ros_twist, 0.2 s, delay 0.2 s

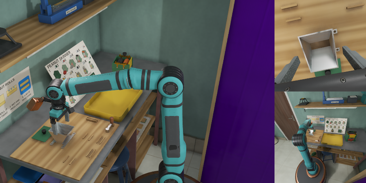R 91 593 101, 0 0 -100, -96 29 0, 106. Base. Camera -1182 163 1146, 84 3 -54, 5 -100 2

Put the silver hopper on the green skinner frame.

twist: {linear: {x: -0.002, y: 0.002, z: -0.053}, angular: {x: 0.00, y: 0.00, z: 0.00}}
gripper: {position: 0.106}
cmd_vel: {linear: {x: 0.000, y: 0.000}, angular: {z: 0.00}}
